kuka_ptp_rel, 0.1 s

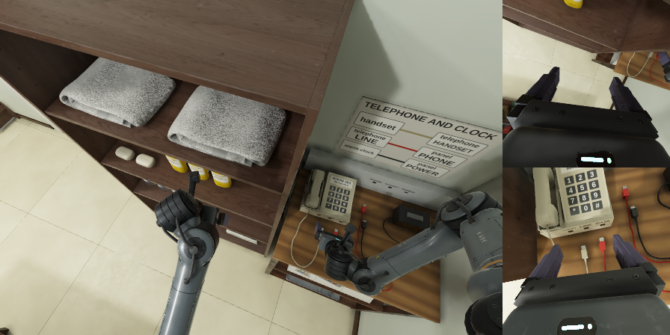R joints 25 55 -111 100 54 -73 -80, 271 -398 889, 46 -51 -73, -74 -67 0, 94. L joints 16 -5 -41 100 50 -105 134, 458 -19 1106, 15 -23 -96, -65 -76 8, 94. Torso joints 658. Base. Camera 218 -31 1773, 43 -23 -88, -47 -88 0

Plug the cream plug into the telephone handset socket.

R: PTP_REL {A1 -1.10, A2 -0.54, A3 1.71, A4 -1.36, A5 -2.55, A6 0.78, A7 1.44}
R: GRIP(54.0)
